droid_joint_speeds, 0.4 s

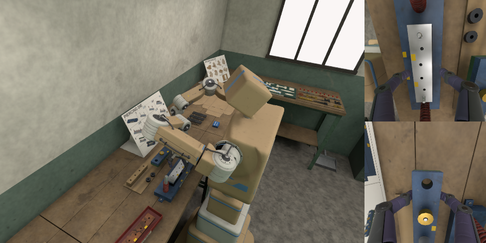R joints 104 0 -125 72 -61 22 -19, 450 -119 56, 0 -1 -100, -100 -6 0, 42, tips 0 -28 145, 0 31 146. L joints 106 7 -111 116 -66 5 20, 303 104 72, 0 -1 -100, 100 7 0, 59, tips 0 37 146, 0 -38 146. Torso joints 497. Base. Camera -93 849 938, 39 -74 -55, -86 -50 7

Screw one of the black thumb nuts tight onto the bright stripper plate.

[0.00, 0.00, 0.00, 0.00, 0.00, 0.00, 0.00, 0.78, 0.000, 0.000, 0.000, 0.000, 0.000, 0.000, 0.12, 0.30, -0.07, -0.22, -0.03, 0.20, -0.51, 0.54, 0.000, 0.000, 0.000, 0.000, 0.000, 0.000, 0.000, 0.000, 0.000, 0.000]
